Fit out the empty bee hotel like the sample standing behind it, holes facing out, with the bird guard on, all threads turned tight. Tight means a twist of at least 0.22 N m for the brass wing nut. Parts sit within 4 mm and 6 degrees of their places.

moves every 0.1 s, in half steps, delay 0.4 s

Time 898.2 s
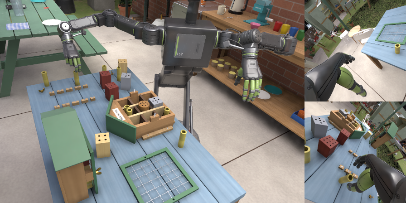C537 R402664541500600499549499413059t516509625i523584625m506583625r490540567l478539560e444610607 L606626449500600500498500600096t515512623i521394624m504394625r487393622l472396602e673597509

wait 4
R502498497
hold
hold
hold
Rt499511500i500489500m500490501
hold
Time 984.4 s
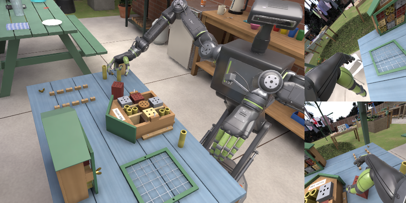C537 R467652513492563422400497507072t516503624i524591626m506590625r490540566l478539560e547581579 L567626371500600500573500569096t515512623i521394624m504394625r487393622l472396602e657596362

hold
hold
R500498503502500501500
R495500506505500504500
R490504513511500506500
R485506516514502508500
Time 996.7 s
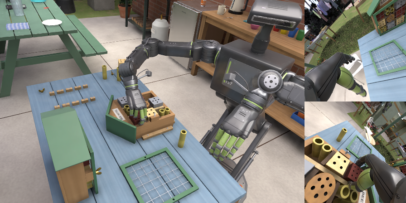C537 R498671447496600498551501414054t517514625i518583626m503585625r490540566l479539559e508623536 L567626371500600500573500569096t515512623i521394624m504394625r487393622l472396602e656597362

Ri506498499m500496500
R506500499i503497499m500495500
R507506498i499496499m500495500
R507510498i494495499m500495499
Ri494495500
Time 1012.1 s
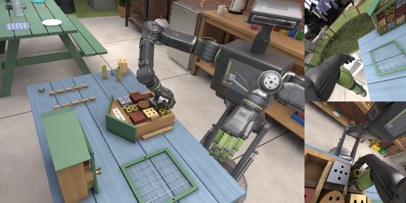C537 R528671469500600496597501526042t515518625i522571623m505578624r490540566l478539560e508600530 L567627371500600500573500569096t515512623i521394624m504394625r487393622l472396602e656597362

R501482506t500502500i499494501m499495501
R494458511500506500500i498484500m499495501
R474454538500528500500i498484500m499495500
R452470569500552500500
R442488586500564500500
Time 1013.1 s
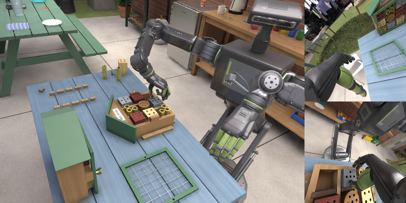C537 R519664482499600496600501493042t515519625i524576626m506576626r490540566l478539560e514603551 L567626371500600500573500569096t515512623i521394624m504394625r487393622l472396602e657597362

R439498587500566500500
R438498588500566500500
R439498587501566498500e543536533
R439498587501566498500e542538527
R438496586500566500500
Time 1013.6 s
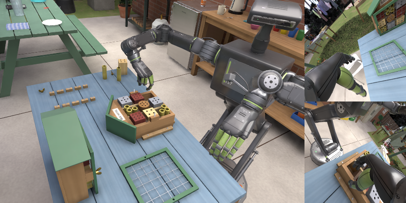C537 R502664505498600499577500436042t515519625i524576626m506576626r490540566l478539560e529616575 L567626371500600500573500569096t515512623i521394624m504394625r487393622l472396602e656597362

R438496586500566500500
R439498587503566500500
R438498586503566500500
R439496584500566500500e511508506
R442496579500562500500e508506503
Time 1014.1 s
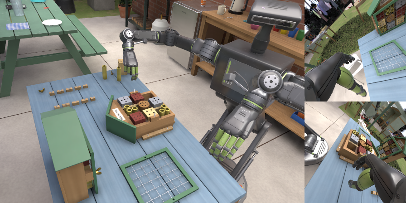C537 R485664529499600499525499403042t515519625i524576626m506576626r490540566l478539560e541626584 L567626371500600500573500569096t515512623i521394624m504394625r487393622l472396602e656597362

R454496561502548501500e502500501
R470496540502532501500e500498500
R483496520500516503500
R493496510500508503500
R499498502
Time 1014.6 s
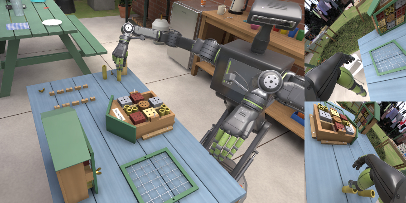C537 R468664553501600499464499407042t515519625i524576626m506576626r490540566l478539560e545628586 L567626371500600500573500569096t515512623i521394624m504394625r487393622l472396602e657597362

hold
hold
R501496498
hold
hold
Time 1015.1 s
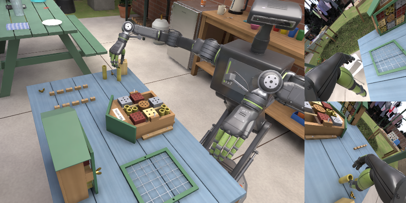C537 R463664559500600499449499414042t515519625i524576626m506576626r490540566l478539560e546628586 L567626371500600500573500569096t515512623i521394624m504394625r487393622l472396602e657597362

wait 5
R506516505t500503499i500498499m500498499l501500499
R509536512501502498500t501512498i499493499m500493498r500500498l501500498
R507544510t500504499i500497499m500497499r500500499l500500499
R505540504t501512498i499493500m500493499r500501498l500500498
R503524500t500495501i501502501m500502501r500500501l500500501
R501508498
hold
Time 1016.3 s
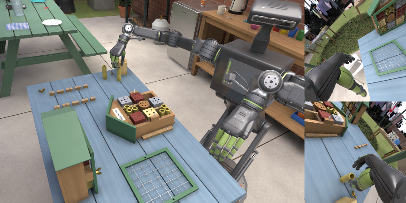C537 R464668560500600500449500414036t515522624i524573625m506573625r490540566l479539559e547629586 L567626371500600500573500569096t515512623i521394624m504394625r487393622l472396602e657597362

hold
hold
Rt501507500i497493500m498493500
Rt501511500i497492500m498492500
hold
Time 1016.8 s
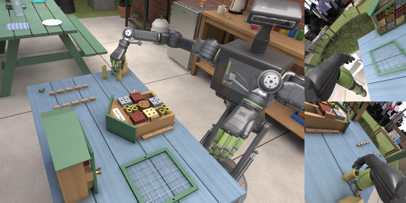C537 R464674560500600500449500414034t515523624i524572626m506572625r490540566l479539559e547629587 L567626371500600500573500569096t515512623i521394624m504394625r487393622l472396602e657597362

hold
Rt500506500m500497500
Rt500508499i500498499m500495499
Rt500511499i499497499m501494499
Rt499512498m501492498
Rt499513497i499496499m501491497
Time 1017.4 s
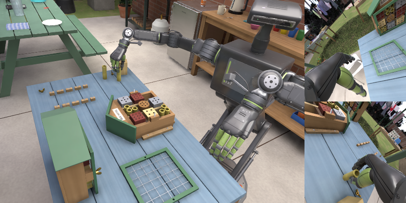C537 R464674560500600500449500414021t516530625i521566626m504567626r490540566l479539559e547629587 L567626371500600500573500569096t515512623i521394624m504394625r487393622l472396602e657597362

Rt498511496m501489495
hold
hold
R503470500
R503438500
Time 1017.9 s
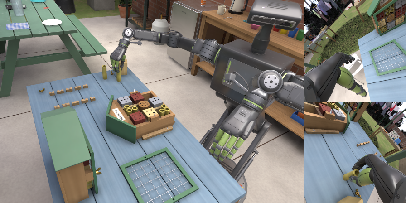C537 R464674560500600500449500414019t517532626i521565625m504567626r490540566l479539559e547629587 L567626371500600500573500569096t515512623i521394624m504394625r487393622l472396602e657597362

R505406494500498500500
R510386487500496500500e483486492
R523384467500492500500e482490491
R535398447500488500500
R551428423500482500500
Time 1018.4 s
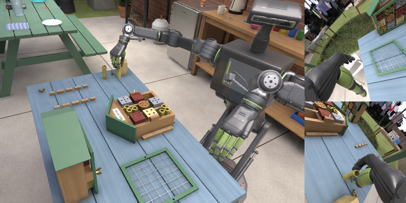C537 R464666561500600500449500414019t516531625i521564625m505565625r490540566l479539559e547628587 L567626371500600500573500569096t515512623i521394624m504394625r487393622l472396602e657597362

R563458404500478500500
R569482396501476498500
R568494394501476498500e497502498
R567500392498474499500e494504495
R568500391497474500500e488496493
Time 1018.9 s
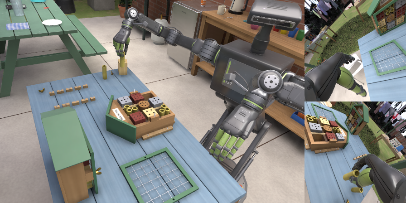C537 R473641547500600500459500409019t516531625i521564625m505565625r490540566l479539559e544625586 L567626371500600500573500569096t515512623i521394624m504394625r487393622l472396602e657597362

R569500392498476499500e481492488
R571500393498476499500
R569498389498474499500
R569502392500474500500
R569500392500476500500
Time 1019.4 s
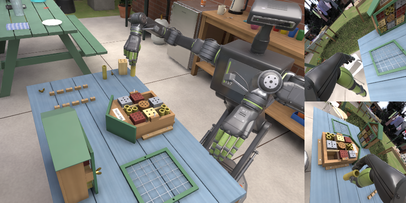C537 R490640519499600501481501402019t516531625i521564625m505565625r490540566l479539559e543625585 L567627371500600500573500569096t515512623i521394624m504394625r487393622l472396602e656597362

R569500392498476499500
R569500392498474499500
R567502395498476499500
R559506409497480500500
R546510429497484500500
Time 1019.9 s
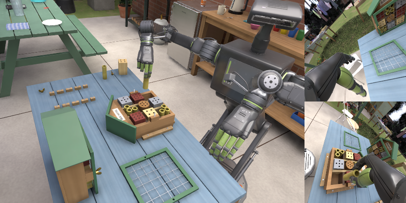C537 R509640490499600501504501400019t516531625i521564625m505565625r490540566l479539559e534618579 L567626371500600500573500569096t515512623i521394624m504394625r487393622l472396602e656596362

R532512451498488499500
R519512472498494499500
R511510486
R506508495499498502500
R503506500
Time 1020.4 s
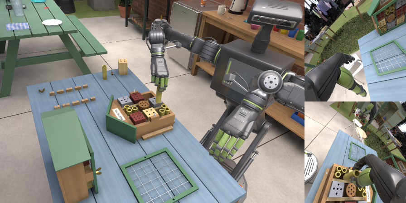C537 R523642466499600501523501403019t516531625i521564625m505565625r490540566l479539559e520608563 L567627371500600500573500569096t515512623i521394624m504394625r487393622l472396602e656596362

R503504500
R503502500
hold
R502498501
R502498501
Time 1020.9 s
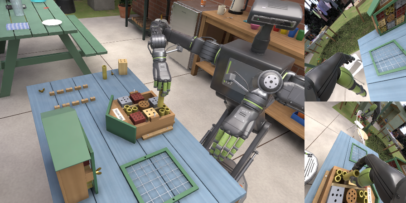C537 R525645463499600500525501403019t516531625i521564625m505565625r490540566l479539559e518607560 L567626371500600500573500569096t515512623i521394624m504394625r487393622l472396602e656596362

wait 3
R494508508501502498500
R486522515504502498500
R494532511
R506536502
R510534497
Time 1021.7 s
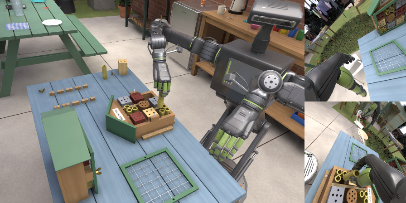C537 R525646463499600500525500403019t516531625i521564625m505565625r490540566l479539559e518607560 L567626371500600500573500569096t515512623i521394624m504394625r487393622l472396602e656596362

R507528498
R504516501
hold
hold
hold
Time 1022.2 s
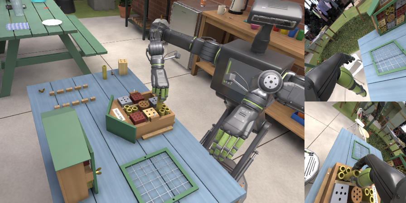C537 R524655465500600502524502403019t516531625i521564625m505565625r490540566l479539559e519609561 L567626371500600500573500569096t515512623i521394624m504394625r487393622l472396602e656596362

R500520500
R497542500
R496552502e502502501
R499544502
R502524501
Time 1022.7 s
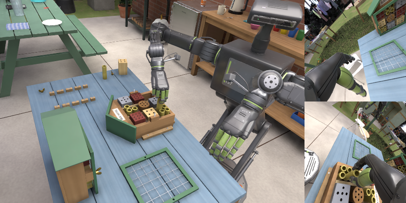C537 R524657465500600502524502403019t516531625i521564625m505565625r490540566l479539559e519610561 L567626371500600500573500569096t515512623i521394624m504394625r487393622l472396602e656596362

hold
Rt498505498i501503501m499500500
Rt498508497i501505502m498500500
Rt499507498i501503502m499500500
Rt501502500i500501501m501498500
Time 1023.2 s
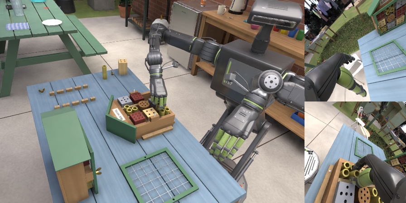C537 R524666465500600501524501403019t515530625i521563624m505565625r490540566l479539559e519611561 L567626371500600500573500569096t515512623i521394624m504394625r487393622l472396602e656597362

Rt501498501i499501500m501499500
Rt501496500i499503499m501501499
Rt501495500i499506500m500504499
R500508503t501493499i501510501m501506499
Rt500496500i502512502m502506500
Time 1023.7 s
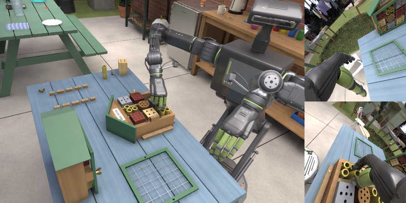C537 R524666465500600501524501403020t514529625i521563625m504567626r490540566l479539559e519611561 L567626371500600500573500569096t515512623i521394624m504394625r487393622l472396602e656597362

Rt500499499i503513502
Rt500501500i503514503m502503501
Ri504514503m502502501
R503504502i504515502
R498488509502504501500i502505501m501500500
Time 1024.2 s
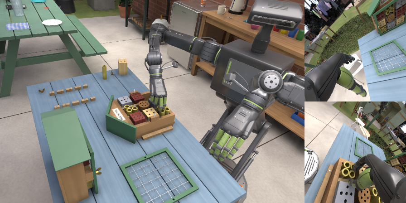C537 R523666465501600501524501403031t515522625i522566623m505572625r490540566l479539559e519611561 L567626371500600500573500569096t515512623i521394624m504394625r487393622l472396602e656597362

R491470526500508500500i499492499
R467472560500522500500i498490500m500498500
R445488592500536500500i498492499m499497500
R435496606500542500500m499497500
R433498608500544500500
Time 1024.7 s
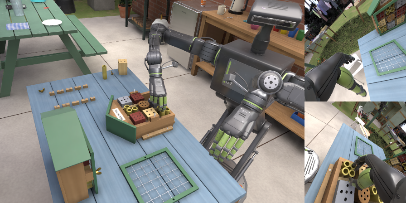C537 R522665466500600502522502403037t515524624i526580626m507573625r490540566l479539559e519611562 L567627370500600500573500569096t515512623i521394624m504394625r487393622l472396602e656597362

R433498605500544500500e576538558
R433498605500544500500e571534546
R430498602502542501500e559528535
R428498601502542501500e546522522
R423496598502544501500
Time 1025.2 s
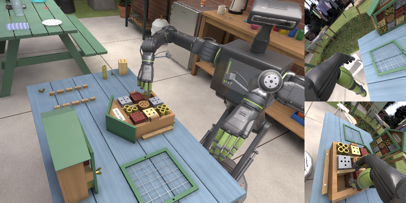C537 R507663491501600501488501401032t515523625i524570625m506570625r490540566l479539559e536619581 L567626371500600500573500569096t515512623i521394624m504394625r487393622l472396602e656597362

R420498595502544501500
R415498592500544500500
R412498589499544502500e500502500
R412498586500544503500e485498494
R410496582502544501500e476492489
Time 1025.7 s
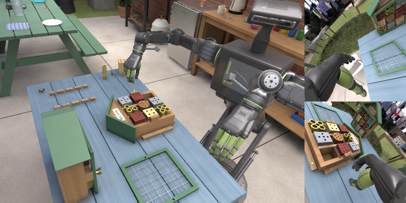C537 R487663519501600500450501414032t515523625i524570625m506570625r490540566l479539559e551626589 L567626371500600500573500569096t515512623i521394624m504394625r487393622l472396602e656597362

R408496578502542501500e466484485
R404496577500542503500e460482480
R406498577502542501500e452482474
R411498571502540501500
R432498554503532502500
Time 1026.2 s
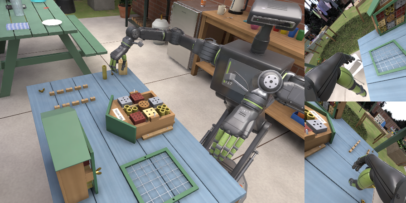C537 R463663543501600499419501441032t515523625i524570625m506570625r490540566l479539559e549625589 L567626371500600500573500569096t515512623i521394624m504394625r487393622l472396602e656597362

R453500535502522504500
R474500518500512503500
R490498507
R499498502502502501500
hold
